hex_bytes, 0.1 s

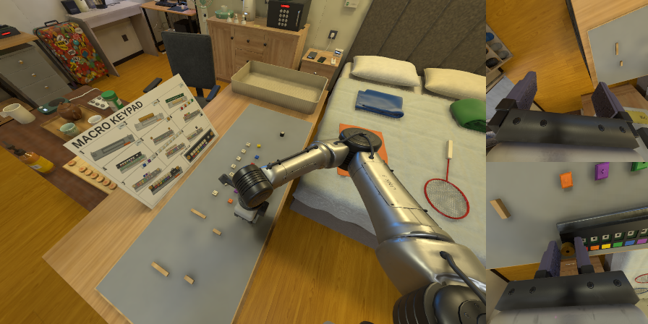R 21 505 172, 0 100 0, 48 0 88, 27. L -449 233 -108, 0 100 0, 87 0 50, 94. Base. Head -30 54. Camera 571, 0 81 58, 100 0 0

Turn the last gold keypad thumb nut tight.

7FE7FA7FA7FA80453DB78800800800800800800000800800800800800
